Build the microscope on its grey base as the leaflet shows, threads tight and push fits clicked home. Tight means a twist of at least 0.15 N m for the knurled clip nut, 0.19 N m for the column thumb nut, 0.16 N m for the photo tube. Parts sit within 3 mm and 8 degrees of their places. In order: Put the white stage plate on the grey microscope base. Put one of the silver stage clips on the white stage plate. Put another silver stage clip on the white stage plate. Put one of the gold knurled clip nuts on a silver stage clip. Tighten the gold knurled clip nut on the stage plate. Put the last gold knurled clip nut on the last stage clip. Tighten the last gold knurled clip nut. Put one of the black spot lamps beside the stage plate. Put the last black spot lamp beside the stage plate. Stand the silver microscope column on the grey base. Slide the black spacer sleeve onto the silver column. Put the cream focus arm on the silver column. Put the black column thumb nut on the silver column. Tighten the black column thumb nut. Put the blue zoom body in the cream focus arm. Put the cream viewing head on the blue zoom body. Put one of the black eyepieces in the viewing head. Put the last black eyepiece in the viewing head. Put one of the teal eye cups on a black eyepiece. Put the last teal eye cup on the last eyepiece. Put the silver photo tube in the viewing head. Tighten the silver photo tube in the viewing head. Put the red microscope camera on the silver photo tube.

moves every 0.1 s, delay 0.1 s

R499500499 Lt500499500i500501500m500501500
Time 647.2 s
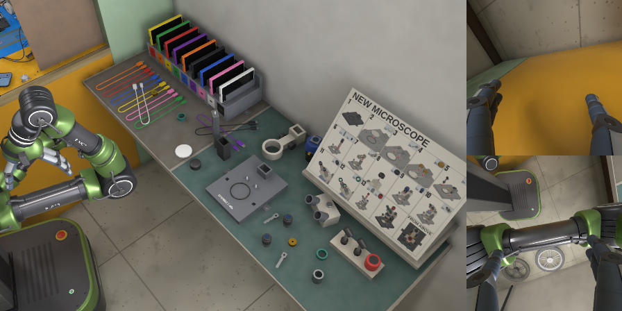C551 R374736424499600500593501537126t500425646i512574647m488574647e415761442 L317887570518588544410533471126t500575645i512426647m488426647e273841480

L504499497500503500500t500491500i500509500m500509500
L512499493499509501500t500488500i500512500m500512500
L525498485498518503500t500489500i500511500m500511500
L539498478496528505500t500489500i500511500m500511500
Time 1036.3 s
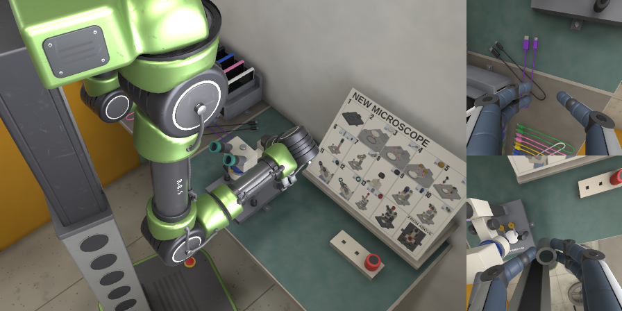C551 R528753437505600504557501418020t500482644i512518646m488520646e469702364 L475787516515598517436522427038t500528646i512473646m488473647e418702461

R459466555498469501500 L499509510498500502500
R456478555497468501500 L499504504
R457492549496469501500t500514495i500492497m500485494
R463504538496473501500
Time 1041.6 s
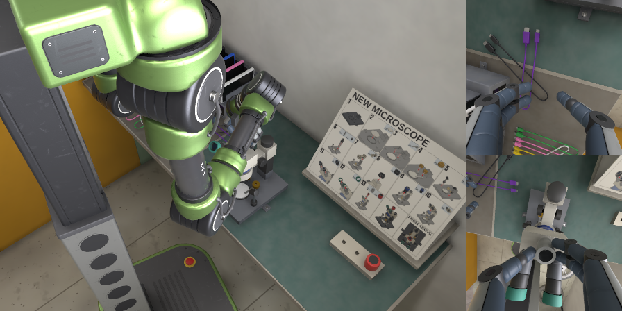C551 R505748465503600501591498459025t500479645i512520646m488522646e482702380 L475790520512598514435518426038t500528646i512473646m488473647e424703466

hold
hold
hold
Rt500501499
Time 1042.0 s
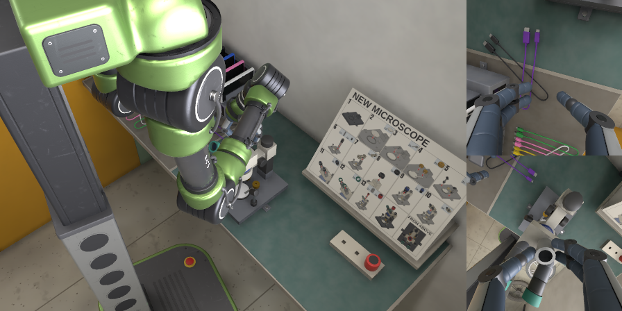C551 R505748465502600501599498489025t500479645i512520646m488522646e485702385 L475790520512598514435518426038t500528646i512473646m488473647e424703466

Rt500502500i500498500m500497500
R499499499500501500500t500498501m500496500
R499499499500502500500i500498501m500499500
Rt500503499i500498499m500498499
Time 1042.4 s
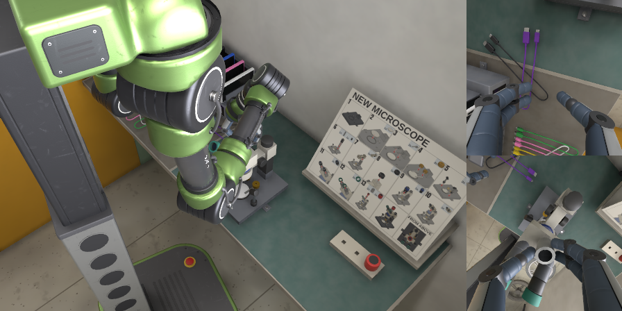C551 R505748465502600500599498488025t500478645i512519646m488521647e485702386 L475790520512598514435518426038t500528646i512473646m488473647e424703466

R499500499500503500500t500507497i500496498m500495498
R499500499500519500500t500510496i500493497m500492497
R500500499501539500500t500509497
R500499499501555500500m500492498
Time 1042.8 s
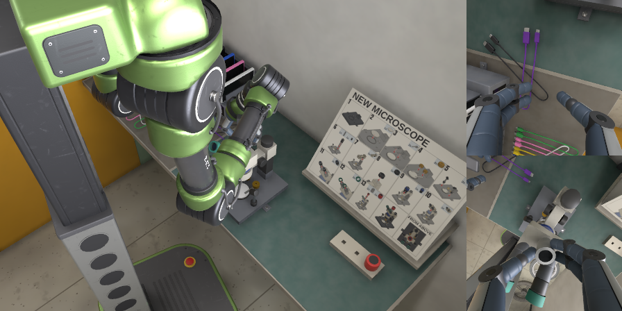C551 R505748465502600500597498476021t500480644i512517645m488520646e484702385 L475790520512598514435518426038t500528646i512473646m488473647e424703466

R500499499502562500500t500509498i500493498m500491498
R500499500502565500500i500492498
R499499500502566500500t500509497m500490497
R499499500502566500500
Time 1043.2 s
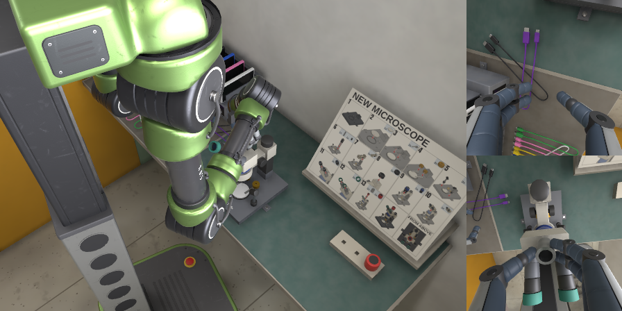C551 R506748465502600499557498418021t500481644i512517646m488520646e479703375 L475790520512598514435518426038t500528646i512473646m488473647e424703466

R499499500503563500500
R499499500503546500500
hold
R499499501501509499500
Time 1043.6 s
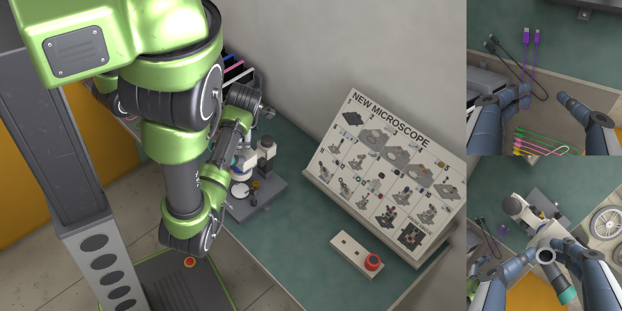C551 R506748465501600500495500400021t500481644i512517646m488520646e476703367 L475790520512598514435518426038t500528646i512473646m488473647e424703466

hold
hold
hold
R499499500500499500500t500505499i500495499m500494499
R499499500500495500500t500501500i500499500m500499500
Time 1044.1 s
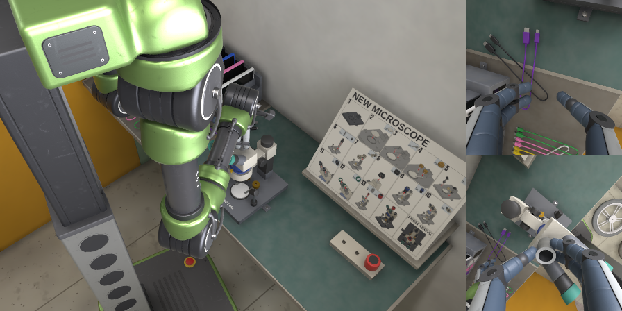C551 R506748465502600500490500400021t500481644i512517646m488520646e476703366 L475790520512598514435518426038t500528646i512473646m488473647e424703466

R498500499499478499500t500499500i500501500m500501500
R498500499499459499500t500498500i500501500m500501500
R498500499499445499500
R499499500499438500500
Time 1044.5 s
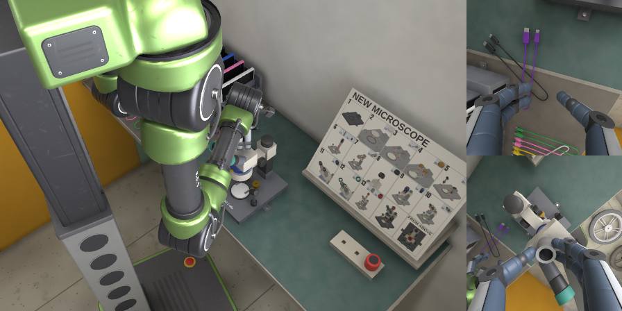C551 R506748465502600499511499401025t500479645i512520647m488522647e476703368 L475790520512598514435518426038t500528646i512473646m488473647e424703466

R499499500499436500500
R499499500499435501500
R499499500499436501500i500499499
R499499499499439501500i500500499
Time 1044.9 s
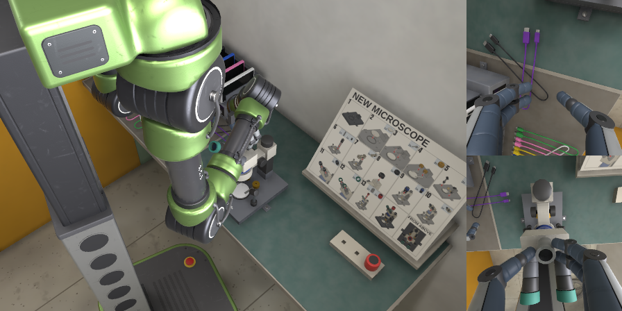C551 R505748465503600500581498441025t500478645i512520646m488522647e482703379 L475790520512598514435518426038t500528646i512473646m488473647e424703466

R499499499500457501500
R499499499500477501500
Rt500501499
hold
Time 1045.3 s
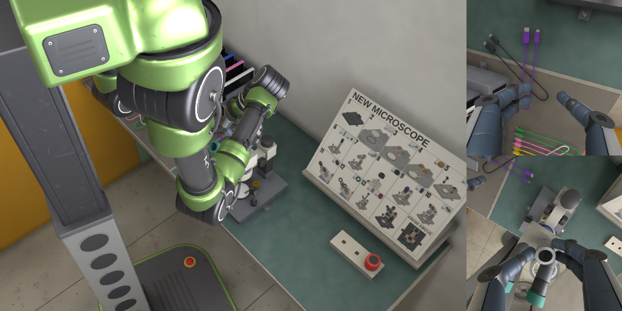C551 R505748465502600501599499483025t500478645i512519646m488522647e484702385 L475790520512598514435518426038t500528646i512473646m488473647e424703466

hold
hold
R499499499500501500500t500497502i500502501m500499500
R499499499500502499500t500502500i500498500m500495499
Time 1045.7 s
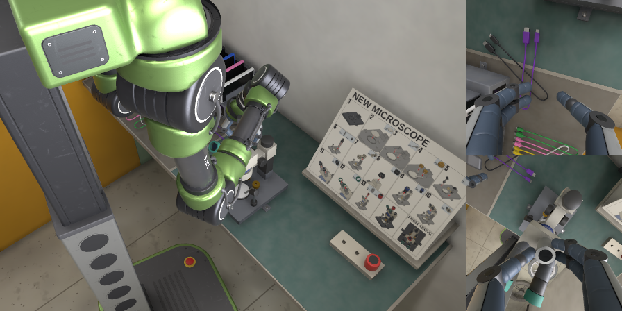C551 R505748465501600500599499485025t500478644i512520646m488522647e485702385 L475790520512598514435518426038t500528646i512473646m488473647e424703466

Rt500508498i500494499m500491498
R499500499500505500500t500512496i500491497m500489496
R500500499500521500500t500506498i500496499m500493498
R500500499501540500500t500506499i500496499m500492498
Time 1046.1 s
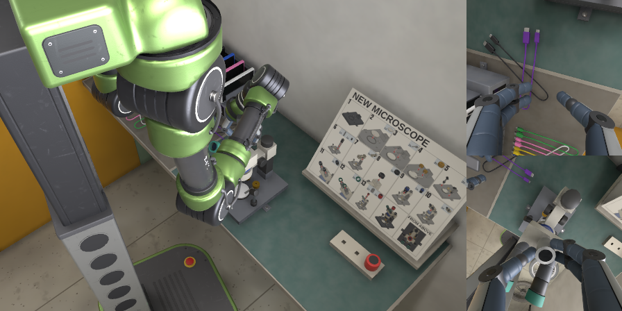C551 R505748465502600500598498481021t500480644i512517645m488520646e484702384 L475790520512598514435518426038t500528646i512473646m488473647e424703466

R500499499501554500500
R500499499502561500500t500507498i500495499
R500500500502563500500t500508497i500494498m500491497
R499500500502564500500t500510497i500493498m500490497
